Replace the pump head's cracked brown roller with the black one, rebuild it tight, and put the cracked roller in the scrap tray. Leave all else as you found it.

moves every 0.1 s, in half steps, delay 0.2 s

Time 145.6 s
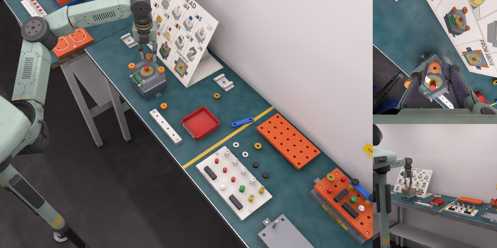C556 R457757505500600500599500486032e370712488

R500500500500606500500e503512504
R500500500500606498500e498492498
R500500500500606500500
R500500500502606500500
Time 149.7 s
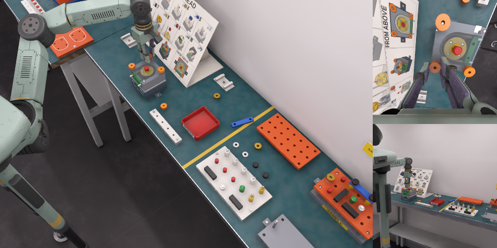C556 R457757505500600500437500423023e369707486

R500500500498394500500
R500500500498394500500e502504502
R500500500498394500500
R500500500498392500500e504500501
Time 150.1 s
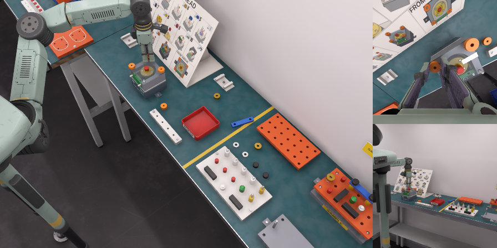C556 R457757505500600500514500401023e369705485

R500500502498394500500e503510506
R500500502500394500500
R500500502500394500500e502494498
R500500502500392500500e500506502
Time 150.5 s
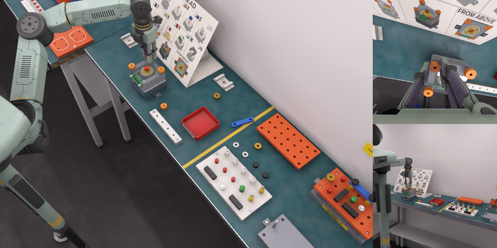C556 R457757505500600500581500442023e369706486

R500500502500392500500
R500500502500392500500e500502500
R500500502500394500500e500508502
R500500502500392500500
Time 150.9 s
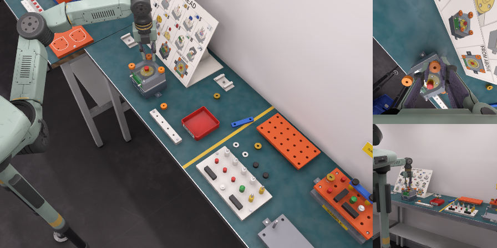C556 R457756505500600500598500519023e369705485

R500500502500394500500e499488496
R500500502500412500500e496506503
R500500502500456500500
hold
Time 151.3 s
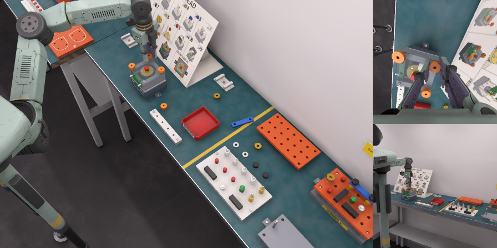C556 R457756505500600500553500585023e369704485

hold
R500500502500502500510
R500500502500502500509
hold
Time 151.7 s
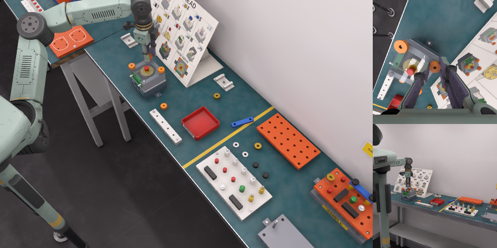C556 R457756505500600500536500593023e369705485

hold
R500500498500504500500
R500500498500540500500
R500500500500584500500
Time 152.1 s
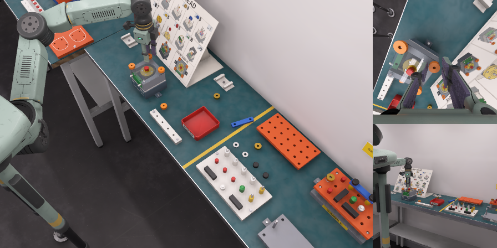C556 R457756505500600500536500593032e369705485

R500500500500604500500
R500500500500606500500
R500500500500606500500e502528510
R500500500500608500500
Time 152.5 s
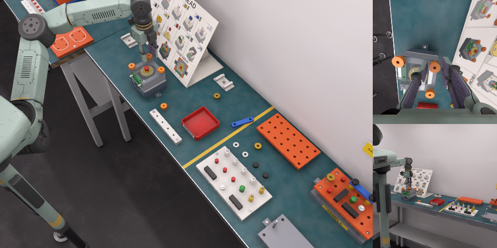C556 R457756505500600500578500563032e369708487

R500502500500608500500
R500502500500606500500
R500500500500608500500
R500500500500608500500
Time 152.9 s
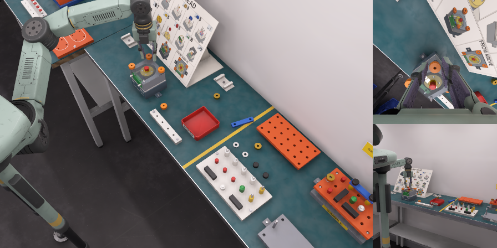C556 R457756505500600500599500487032e370713488

R500500500500608500500e500494498
R500500500500608500500
R500498500500606500500
R500500500500604500500
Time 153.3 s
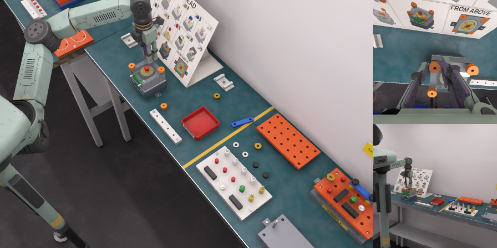C556 R457757505500600500558500418032e370715489

R500502500500606500500e495490497
R500500500500606500500
R500498500500608500500
R500500500500610498500e503510504
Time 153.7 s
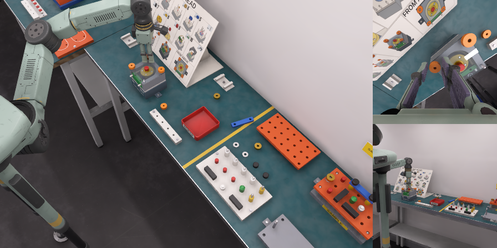C556 R457757505500600500481500402032e370715489

R500502500500604500500e495488497
R500500500500606500500
R500498500500606500500
R500500500500608500500e500510502
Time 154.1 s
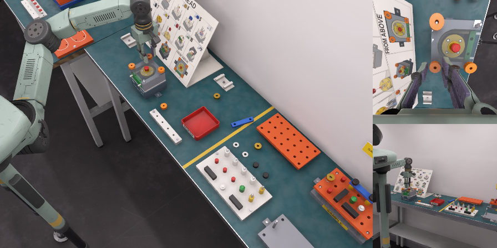C556 R457757505500600500415500447032e370715489

R500500500500608500500e497490496
R500500500500608500500
R500500500500606500500
R500502500500604500500
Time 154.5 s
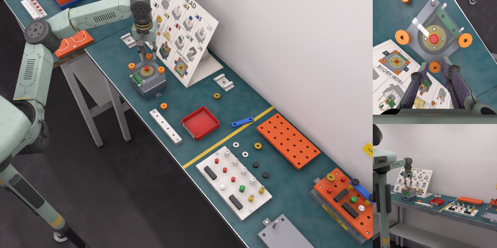C556 R457756505500600500403500526032e370715489

R500500500500568500500
R500500500500526500500
R500500500
hold
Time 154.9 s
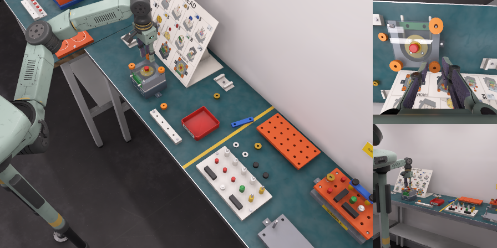C556 R457756505500600500441500581032e370718489

R500500500500498500482
hold
hold
hold
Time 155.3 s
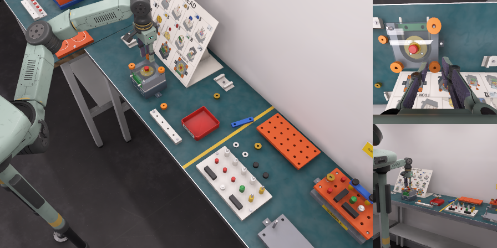C556 R457757505500600500443500582031e370718489

hold
hold
hold
hold
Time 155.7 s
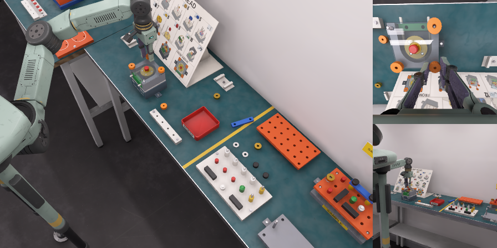C556 R457757505500600500443500582023e370718489

R500500502500496500500
R500500502500460500500
R500498502500416500500
R500498502500396500500
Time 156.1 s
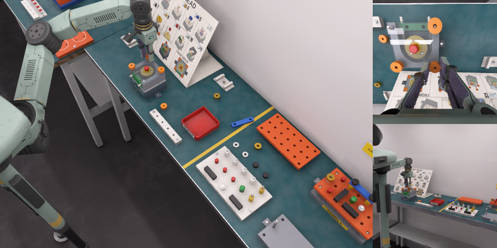C556 R457757505500600500438500579023e370718489

R500500500500392500500
R500500500500392500500e495474493
R500498500500394502500
R500498500500394500500
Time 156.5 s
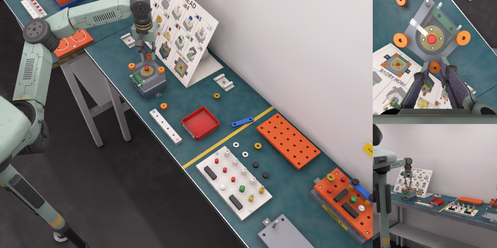C556 R457757505500600500401500513023e370715489

R500498500500396500500
R500498500500392500500
R500498500500392500500
R500498500500392500500
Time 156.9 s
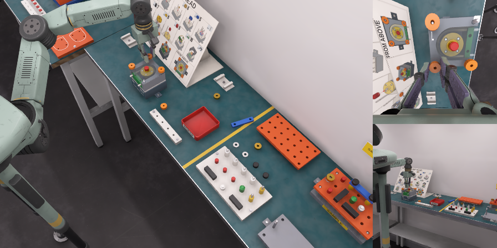C556 R457756505500600500422500438023e369710487

R500498500500394500500e499488496
R500498500498394500500e500500500
R500498500500392500500
R500498500500392500500e500504502
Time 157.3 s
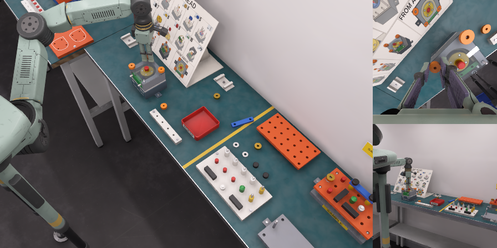C556 R457756505500600500492500400023e369705486

R500498500500392500500
R500498500500394500500e502494498
R500498500500394500500e500508502
R500498500500392500500
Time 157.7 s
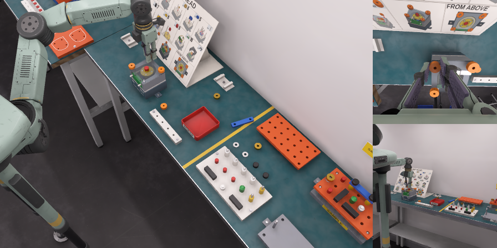C556 R457756505500600500568500426023e369705485

R500498500500394500500e499490496
R500498500500392500500e500504502
R500498500500392500500
R500498500500392500500e500498500
